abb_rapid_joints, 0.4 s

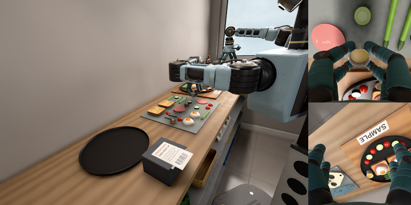R joints 117 31 -106 66 -69 99 123, 564 -217 218, 0 0 -100, 0 100 0, 112, tips 19 -66 131, 19 66 131, -19 66 131, -19 -66 131. L joints 90 26 -90 82 -90 90 87, 529 99 57, 0 0 -100, 85 52 0, 14, tips 19 15 131, 19 -15 132, -19 -15 131, -19 15 131. Torso joints 651. Base. Camera -271 673 418, 87 -30 -39, -35 -93 -8
T_ROB_R: MoveAbsJ [117.1,31.4,-105.6,65.7,-68.8,98.6,122.8], vmax, fine, tool0;
T_ROB_R: g_MoveTo 111.7;
T_ROB_R: Set_thumb [18.6,-65.9,131.2];
T_ROB_R: Set_index [18.6,65.7,131.2];
T_ROB_R: Set_middle [-18.6,65.7,131.2];
T_ROB_R: Set_ring [-18.6,-65.7,131.2];
T_ROB_L: MoveAbsJ [90.3,26.4,-90.4,81.6,-90.0,89.6,86.8], vmax, fine, tool0;
T_ROB_L: g_MoveTo 14.1;
T_ROB_L: Set_thumb [18.7,15.3,131.1];
T_ROB_L: Set_index [18.6,-15.0,131.5];
T_ROB_L: Set_middle [-18.6,-15.5,130.7];
T_ROB_L: Set_ring [-18.6,14.9,130.9];
Set_torso [650.6];
Set_base [0.0,0.0,0.0];

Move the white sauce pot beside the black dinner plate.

T_ROB_L: MoveAbsJ [92.0,43.8,-88.5,96.7,-88.1,92.2,85.6], vmax, fine, tool0;
T_ROB_L: g_MoveTo 0.0;
T_ROB_L: Set_thumb [18.6,11.1,129.8];
T_ROB_L: Set_index [18.6,-6.0,128.6];
T_ROB_L: Set_middle [-18.6,-8.5,128.7];
T_ROB_L: Set_ring [-18.6,6.9,128.9];
Set_base [-0.1,-0.1,0.0];
